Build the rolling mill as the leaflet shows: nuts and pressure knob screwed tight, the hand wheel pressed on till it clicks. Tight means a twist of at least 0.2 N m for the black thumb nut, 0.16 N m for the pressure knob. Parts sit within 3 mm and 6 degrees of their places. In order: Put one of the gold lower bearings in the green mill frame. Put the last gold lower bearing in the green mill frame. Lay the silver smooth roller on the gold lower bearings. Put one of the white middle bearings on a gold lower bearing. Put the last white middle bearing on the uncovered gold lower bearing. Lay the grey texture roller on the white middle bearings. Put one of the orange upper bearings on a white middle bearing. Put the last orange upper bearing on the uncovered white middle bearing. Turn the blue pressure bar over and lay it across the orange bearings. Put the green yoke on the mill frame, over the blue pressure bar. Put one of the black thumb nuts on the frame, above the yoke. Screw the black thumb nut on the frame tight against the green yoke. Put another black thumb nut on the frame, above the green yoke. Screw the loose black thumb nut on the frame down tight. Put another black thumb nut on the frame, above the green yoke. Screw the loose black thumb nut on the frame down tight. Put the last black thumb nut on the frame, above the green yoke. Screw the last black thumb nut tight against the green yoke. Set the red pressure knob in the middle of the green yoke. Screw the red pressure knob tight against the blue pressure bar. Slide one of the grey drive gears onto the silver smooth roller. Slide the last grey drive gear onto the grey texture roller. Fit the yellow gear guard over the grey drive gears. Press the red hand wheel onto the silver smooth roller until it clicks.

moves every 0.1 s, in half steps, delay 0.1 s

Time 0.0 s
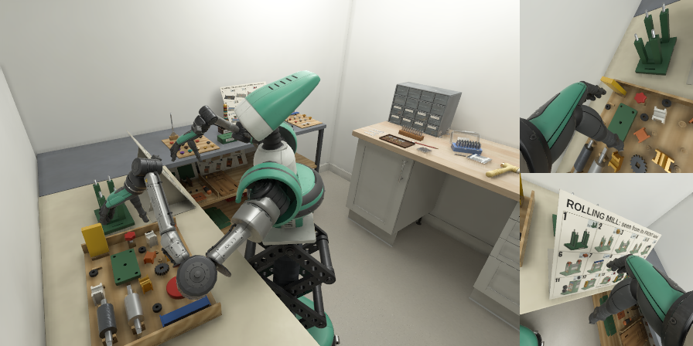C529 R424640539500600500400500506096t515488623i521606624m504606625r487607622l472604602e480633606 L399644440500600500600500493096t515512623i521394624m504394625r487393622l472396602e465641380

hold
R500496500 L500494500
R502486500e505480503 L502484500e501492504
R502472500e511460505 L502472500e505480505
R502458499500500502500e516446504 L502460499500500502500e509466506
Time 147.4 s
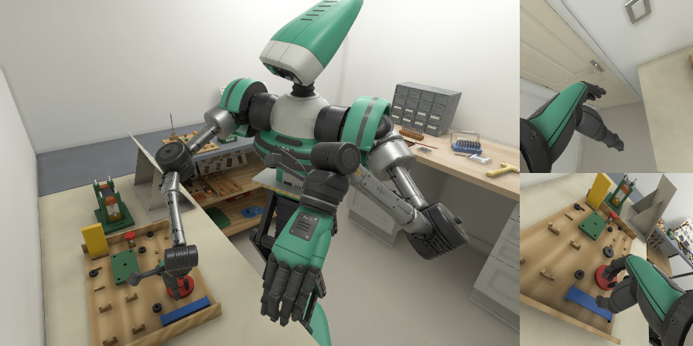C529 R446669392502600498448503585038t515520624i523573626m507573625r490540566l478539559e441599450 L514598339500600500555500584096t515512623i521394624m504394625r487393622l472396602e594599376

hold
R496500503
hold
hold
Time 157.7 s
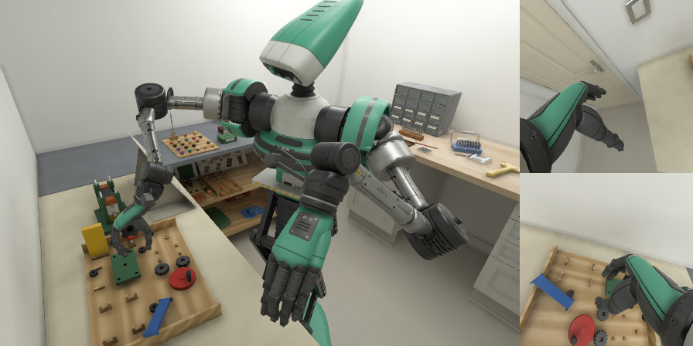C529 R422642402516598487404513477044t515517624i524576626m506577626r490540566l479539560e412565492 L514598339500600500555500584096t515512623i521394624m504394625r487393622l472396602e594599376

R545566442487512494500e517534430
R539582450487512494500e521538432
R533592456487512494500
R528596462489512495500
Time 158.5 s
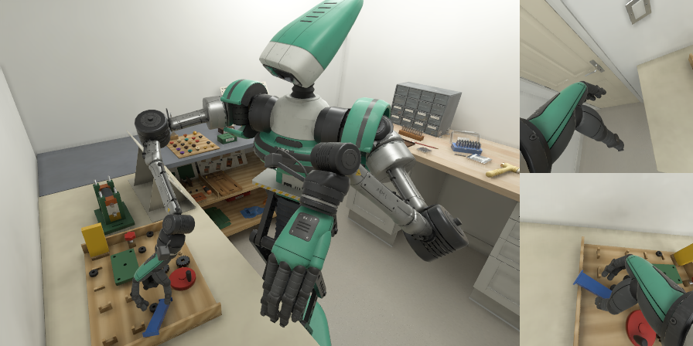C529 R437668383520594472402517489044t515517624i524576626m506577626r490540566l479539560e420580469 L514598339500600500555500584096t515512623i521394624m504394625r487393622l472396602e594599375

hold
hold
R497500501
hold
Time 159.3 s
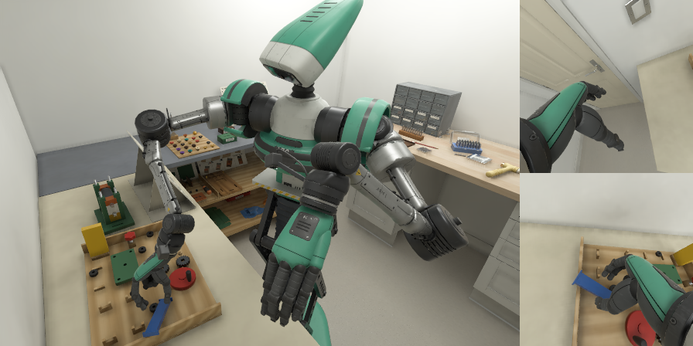C529 R436668383520594472402517489044t515517624i524576626m506577626r490540566l479539560e420580469 L514598339500600500555500584096t515512623i521394624m504394625r487393622l472396602e594599375

R496548503e514518480
R501548503
R504540502
R504532500
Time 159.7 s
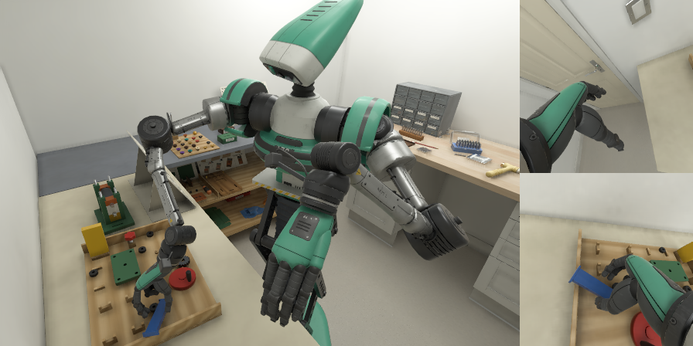C529 R436678384518595473402516491044t515517624i524576626m506577626r490540566l479539560e422583466 L514598339500600500555500584096t515512623i521394624m504394625r487393622l472396602e594599375

R503516499
R501504498
hold
hold
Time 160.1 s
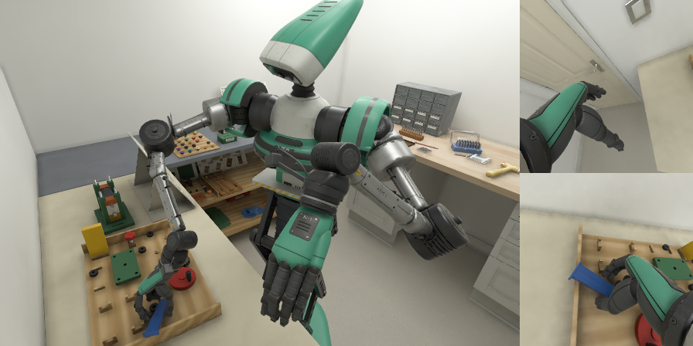C529 R436681384517595473402516491044t515517624i524576626m506577626r490540566l479539560e423586465 L514598339500600500555500584096t515512623i521394624m504394625r487393622l472396602e594599376

Rt500503500i500497500m500497500
Rt500505500i500494500m500494500
hold
Rt500504500i500494500m500494500
Rt500504500i500494500m500494500
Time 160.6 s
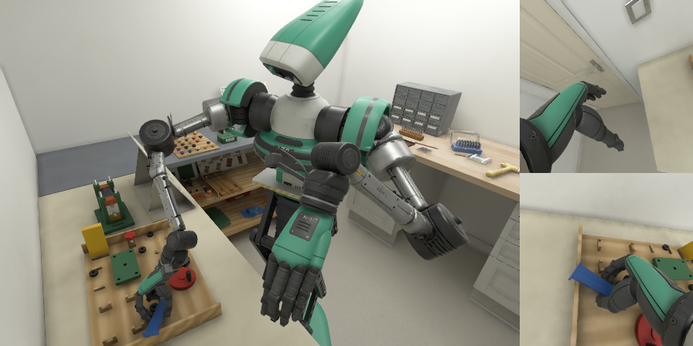C529 R436681384517595473402516491034t515522624i524571626m506571626r490540566l479539560e423586465 L514598339500600500555500584096t515512623i521394624m504394625r487393622l472396602e594599376

Rt500504500i500494500m500494500
Rt500499500i500494500m500494500
Ri500496500m500494500
Rt500509498i499496498m500496498r500500499l500500499
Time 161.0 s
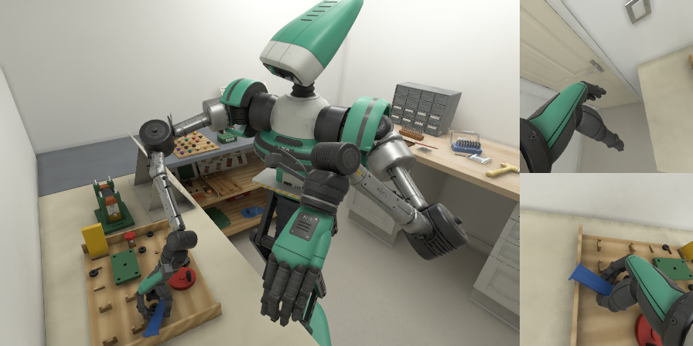C529 R436681384517595473402515491027t515522625i524565626m507565626r490540566l479539560e423586465 L514598339500600500555500584096t515512623i521394624m504394625r487393622l472396602e594599376

Rt501520495i499493497m499494496r500500497l500500497
Rt502526492i498490496m499491495
Rt502524493r500500497l501500497
Rm500490496r500500497
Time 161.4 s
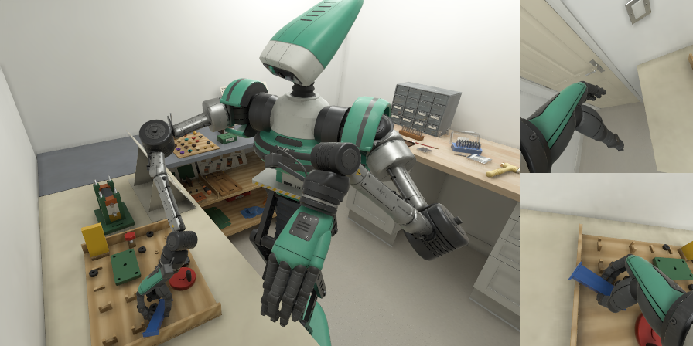C529 R436681384517595473402516491024t515525624i523564625m506564625r490540563l479539557e423586465 L514598339500600500555500584096t515512623i521394624m504394625r487393622l472396602e594599376

Ri499489497l501501498
Rr500500497l500500498
R500488500
R500474500r500501497l500500498
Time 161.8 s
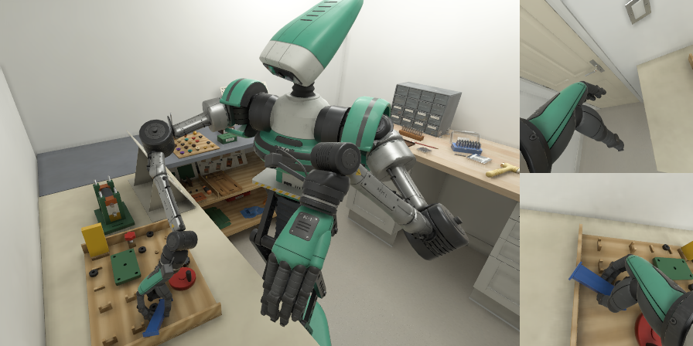C529 R436681384517595473402516491024t515525624i524564625m507564625r490540560l479540554e423586465 L514598339500600500555500584096t515512623i521394624m504394625r487393622l472396602e594599376

R501450498
R500432500e486466515
R500446500r500501498l500501498e490472511
Re496484503
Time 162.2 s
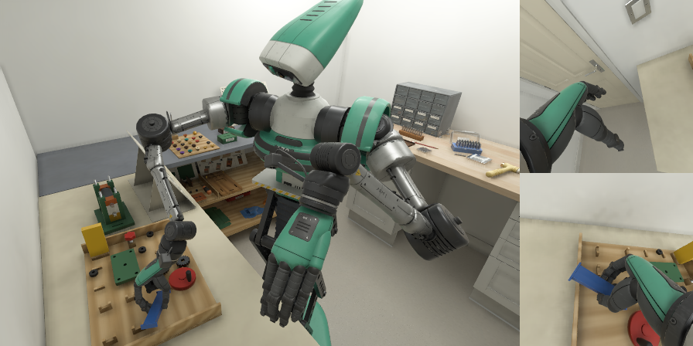C529 R436671383517595473402515491024t515525624i524564625m507564625r490541558l479540553e421582467 L514598339500600500555500584096t515512623i521394624m504394625r487393622l472396602e594599376

R502496501
Rt503522493r499502499l500501499
hold
hold
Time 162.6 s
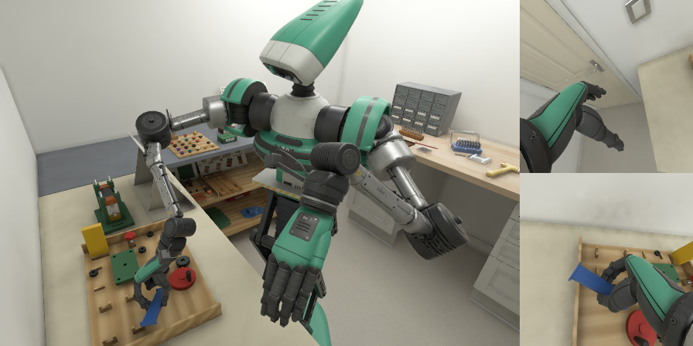C529 R436670383517595473402515491024t515525624i524564625m507564625r490542556l478542551e421580467 L514598339500600500555500584096t515512623i521394624m504394625r487393622l472396602e595599376

R488454519502496501500
R476414535503492504500
R468394542503490504500e469444567
R469400545505488503500e475444563
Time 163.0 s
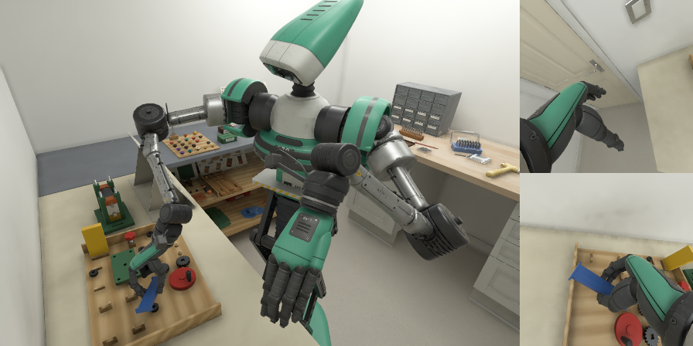C529 R433659388517595475402514488024t515526624i524564625m507564625r490543556l478542550e418576472 L514598339500600500555500584096t515512623i521394624m504394625r487393622l472396602e594598376

R463412551505488503500e479452572 Le498502499
R458434562507488504500
R448444568504488504500
R444472581504490504500
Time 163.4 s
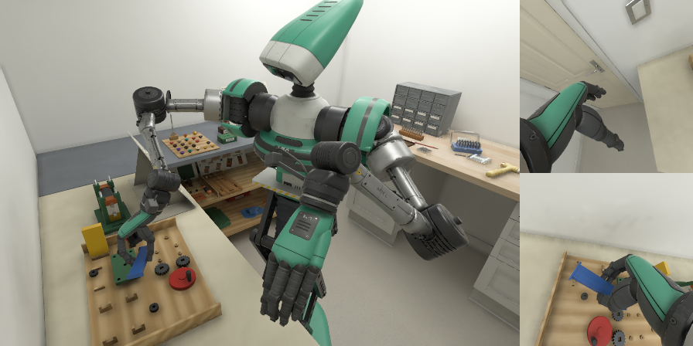C529 R424642399516597480403512480024t515526624i524564625m507564625r490543556l478542550e413566488 L514597339500600500555500584096t515512623i521394624m504394625r487393622l472396602e594599375

R440486588504490504500
R436492591504488504500
R434496592504488504500
R434496592504490504500
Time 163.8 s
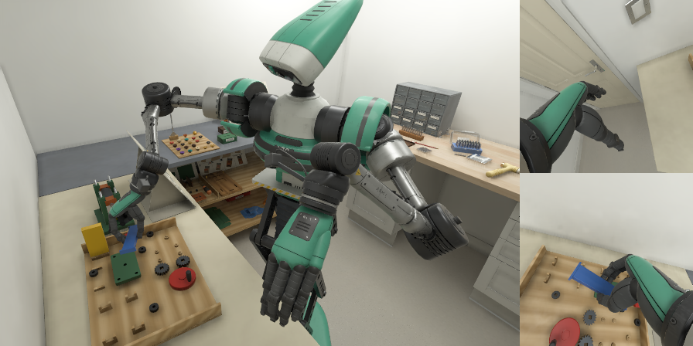C529 R411640417514598484404510472024t515526624i524564625m507564625r490543556l478542550e413568511 L514598339500600500555500584096t515512623i521394624m504394625r487393622l472396602e594599376

R435496590504490504500
R435496590504488504500
R435498593504488504500
R435498593504490506500e551524581
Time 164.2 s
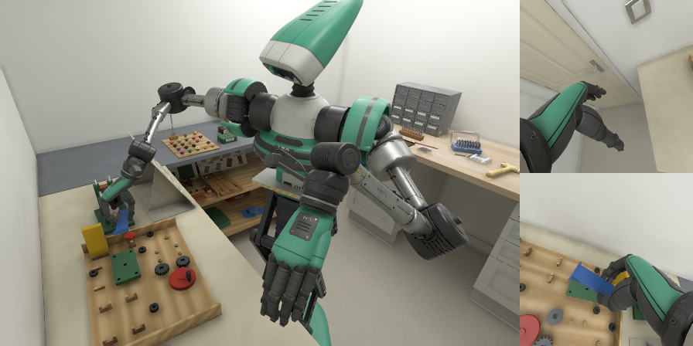C529 R397640436513598488407507464024t515526624i524564625m507564625r490543556l478542550e419572533 L514598339500600500555500584096t515512623i521394624m504394625r487393622l472396602e594599376

R435498593502490505500e553526573
R435496590502490505500e550524561
R434496592504490506500e549520554
R434496592504488506500
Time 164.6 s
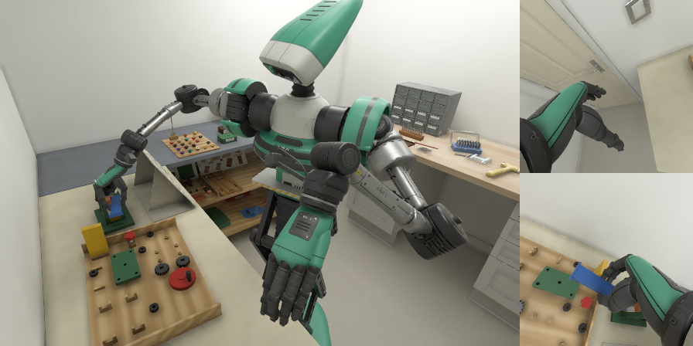C529 R383640455509599490409504458024t515526624i524564625m507564625r490543556l478542550e430577549 L514598339500600500555500584096t515512623i521394624m504394625r487393622l472396602e594599376

R435496590504488506500
R435498593504490506500
R431498597504488506500e529506523
R428500603504488506500e520510514
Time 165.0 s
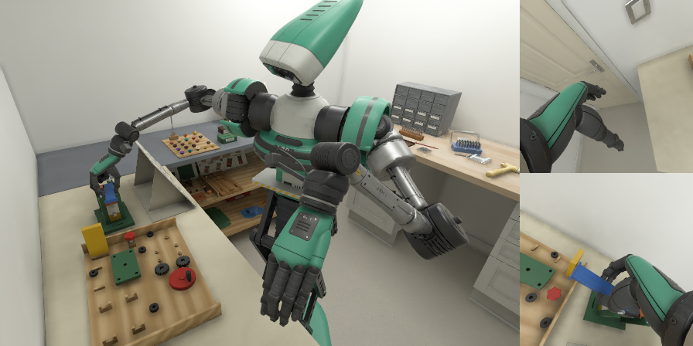C529 R369640474506600493413501451024t515526624i524564625m507564625r490543556l478542550e438579556 L514598339500600500555500584096t515512623i521394624m504394625r487393622l472396602e594599376

R432502596504488506500e513510509
R440506584504490506500
R448516572502492505500
R458522562503492504500
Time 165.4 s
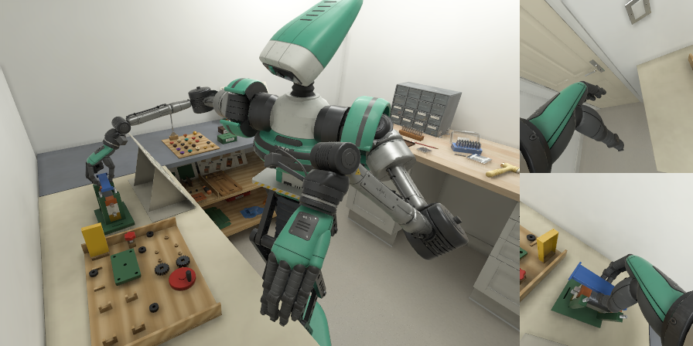C529 R354642494502600495417499444024t515526624i524564625m507564625r490543556l478542550e441580559 L514598340500600500555500584096t515512623i521394624m504394625r487393622l472396602e594599376

R475516537
R491504513501498503500
hold
hold
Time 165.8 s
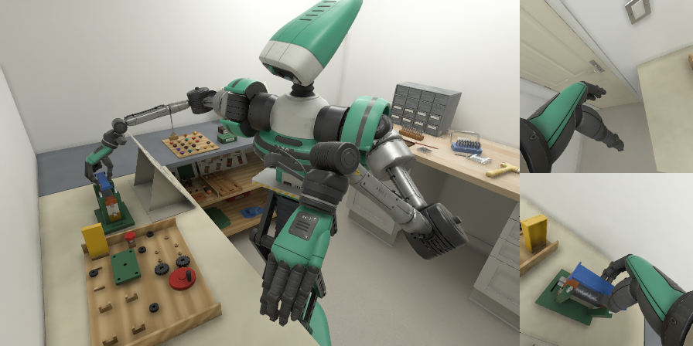C529 R349645500501600496419498441024t515526624i524564625m507564625r490543556l478542550e440581558 L514598339500600500555500584096t515512623i521394624m504394625r487393622l472396602e594599376

hold
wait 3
R503496499
hold
R503496499
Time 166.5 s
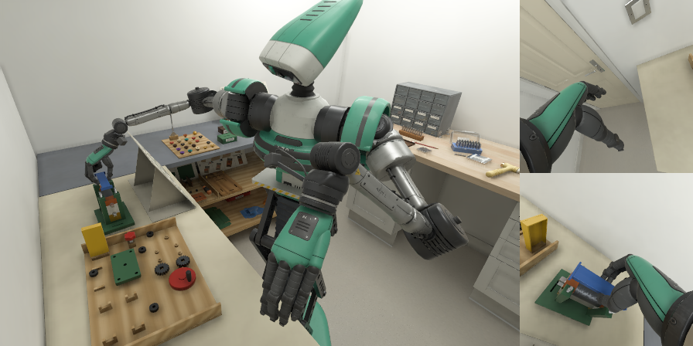C529 R349645500501600496419498441024t515526624i524564625m507564625r490543556l478542550e440581558 L514598339500600500555500584096t515512623i521394624m504394625r487393622l472396602e594599376

hold
hold
R503504499
R503510499502500501500
R502514501
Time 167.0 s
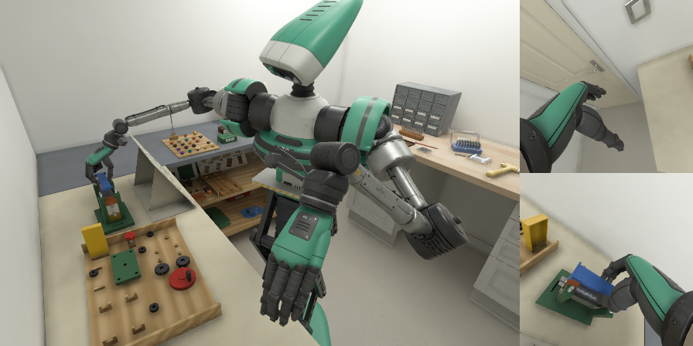C529 R350646500501600496419498441024t515526624i524564625m507564625r490543556l478542550e440581558 L514598339500600500555500584096t515512623i521394624m504394625r487393622l472396602e594599376

R502514501501498503500
R500512500501498503500
R500512500
R500512500
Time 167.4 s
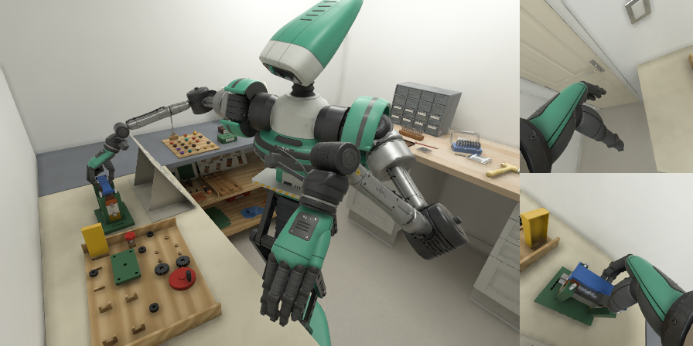C529 R350649500499600497420498441024t515526624i524564625m507564625r490543556l478542550e440581558 L514598339500600500555500584096t515512623i521394624m504394625r487393622l472396602e594599376

R502512501
R503510499t503522494i498488496m499489495
R503508499
R500508500e499508497
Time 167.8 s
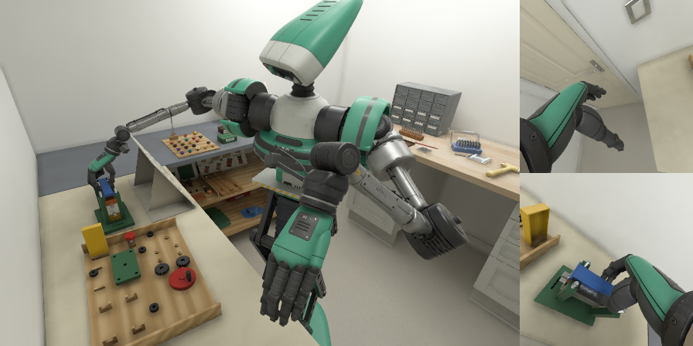C529 R350652500499600497420498441024t516525624i524564625m507564625r490543556l478542550e439581557 L514598339500600500555500584096t515512623i521394624m504394625r487393622l472396602e594599376

R502508501
hold
hold
hold
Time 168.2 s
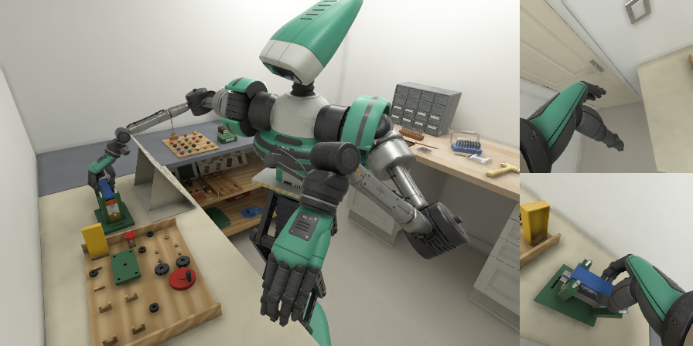C529 R350654500499600497420498441024t515525624i523564625m506564625r490543556l478542550e439582557 L514598339500600500555500584096t515512623i521394624m504394625r487393622l472396602e595598376

hold
R500504500
R500512500
hold
R503502499
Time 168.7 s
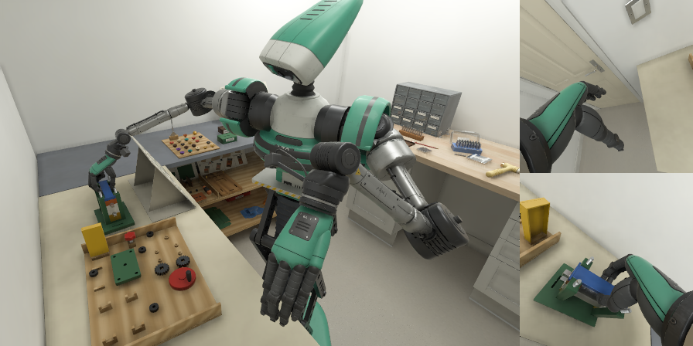C529 R350656500499600497419498441024t515525624i523564625m506564625r490543556l478542550e438582556 L514598339500600500555500584096t515512623i521394624m504394625r487393622l472396602e595598376

hold
hold
R502498501t502517495i499491497m499492497
R502498501500498500500t501506499i500497499m500497499
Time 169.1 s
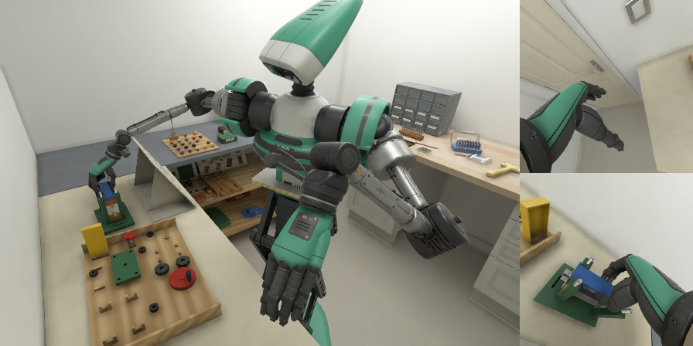C529 R350656500499600497419498441024t515525624i523564625m506564625r490543556l478542550e438582556 L514598339500600500555500584096t515512623i521394624m504394625r487393622l472396602e595598376

R500488500500500500500t500499500i500501500m500501500
R500474500t500499500i500501500
R503450499t500498500i500502500m500502500
R502436501t500498500i500502500m500502500
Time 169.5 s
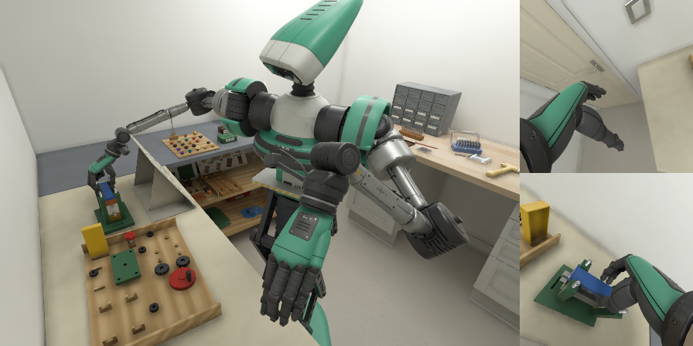C529 R350653500499600497420498441027t515523624i524566625m506565625r490543556l478542550e439581557 L514598339500600500555500584096t515512623i521394624m504394625r487393622l472396602e595598376

R500452500t500494500i500508500m500508500r500499504l500499503
R500480500t500495500i500508500m500508500
Rt500497500r500498507l501498506
Ri500503500m500503500l501499503
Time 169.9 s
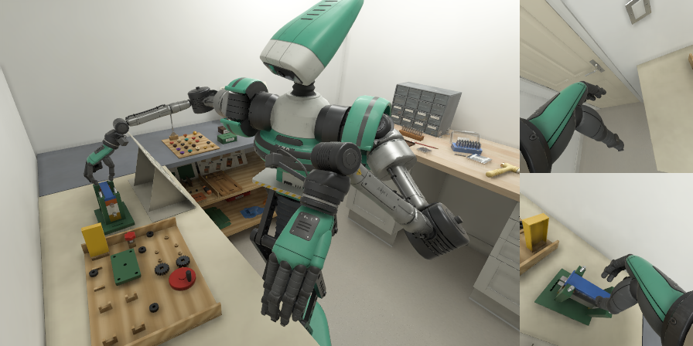C529 R350645500499600497420498441040t515518624i524574625m506573625r490542559l478541553e440580558 L514598339500600500555500584096t515512623i521394624m504394625r487393622l472396602e595598376

Rr500501503l501498503
Rr500500502l501499503
R503498495t500498500i500502500m500502500r500500502
R517490471502502501500t500493500i500508500m500508500e500502500
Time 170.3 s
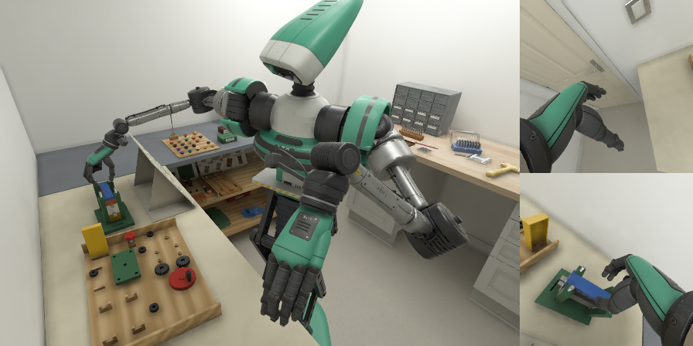C529 R350645500499600497419498441043t515518624i524575625m506575625r490541564l479539558e440580558 L514598339500600500555500584096t515512623i521394624m504394625r487393622l472396602e595598376

R535482439t500487500i500513500m500513500r500499501l500500501
R554482411500502500500t500484500i500516500m500516500r500499501
R565490394501504498500t500483500i500516500m500516500e485490490
R565496392m500511500e476494481
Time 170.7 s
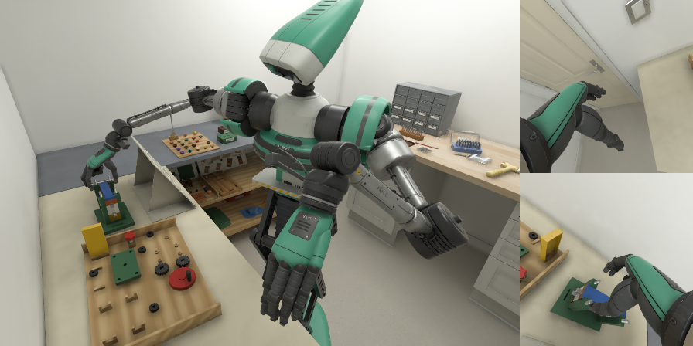C529 R359642486499600498419498442073t515503625i524591626m506591626r490540566l479539559e440579558 L514598340500600500555500584096t515512623i521394624m504394625r487393622l472396602e595598376

R561500396e471494477
R557498401500502500500e466492470
R557500403500504500500e461490462
R557498403500504500500e456490453
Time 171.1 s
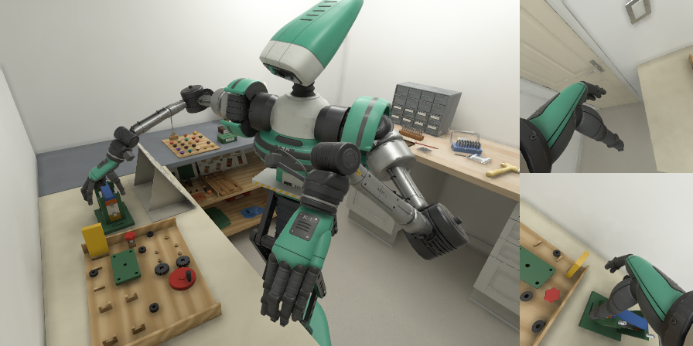C529 R371642465499600499417499444090t515494624i524599626m506599626r490540566l479539559e435578553 L514598339500600500555500584096t515512623i521394624m504394625r487393622l472396602e594599376

R559502404501502498500
R556504405501502498500
R553514412501502498500
R545532424500504500500
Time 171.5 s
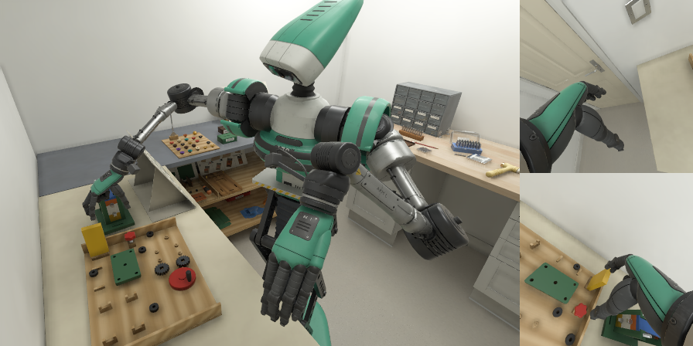C529 R384643445500600500416500445090t515494624i524599626m506599626r490540566l479539559e425575542 L514598339500600500555500584096t515512623i521394624m504394625r487393622l472396602e594599376

R539550437
R529572452500502500500
R522588464500502500500
R520600470500504500500
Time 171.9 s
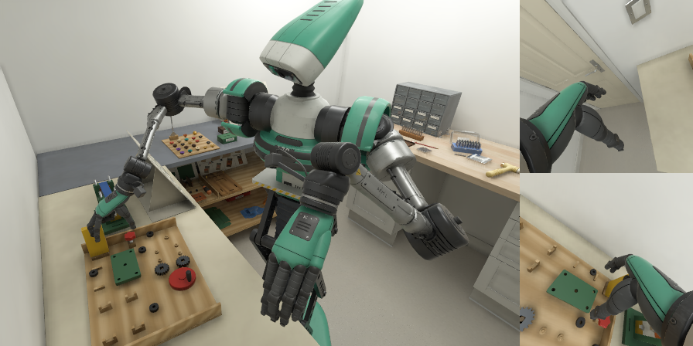C529 R391655433500600500415500447090t515494625i524599626m506599626r490540566l479539559e417572527 L514598339500600500555500584096t515512623i521394624m504394625r487393622l472396602e594599376

R515598474
R510564485
R504524496500500500500
hold
